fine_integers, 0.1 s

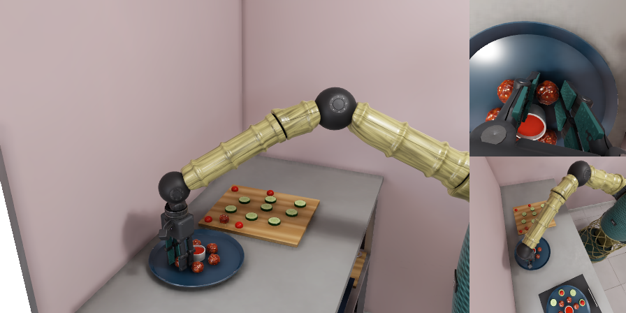R 919 28 831, -1 -1 -100, 93 -36 0, 37. Base. Camera 383 1049 1659, 31 -86 -41, -94 -33 -1
91877,2754,83108,25873,17789,-152,3680,0,0,0

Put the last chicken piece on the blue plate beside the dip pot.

91827,2656,85372,25912,17734,-153,3683,-3,0,1
